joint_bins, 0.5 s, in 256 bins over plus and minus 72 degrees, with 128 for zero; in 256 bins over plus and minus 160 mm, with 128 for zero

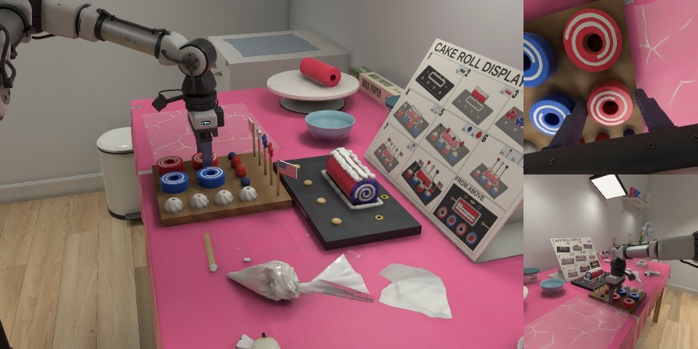R joints -87 99 102 119 -92 -75 -29, 610 208 795, 0 0 -100, 2 100 0, 67. Torso joints 580. Base. Camera 455 -801 1280, 24 86 -46, 96 -28 -1

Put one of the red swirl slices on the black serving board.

128 128 128 128 128 128 128 148 128 128 128 128
